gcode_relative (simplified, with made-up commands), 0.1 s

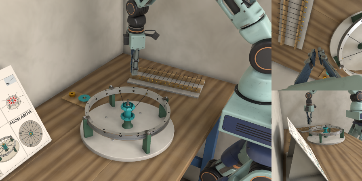R 551 -82 128, 5 -5 -100, -67 74 -7, 12. Base. Camera -59 972 752, 42 -75 -51, -86 -51 3

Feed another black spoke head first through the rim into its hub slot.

G91 G1 X4.9 Y-15.9 Z-2.8 A0.4 B1.1 C9.2 S12.0
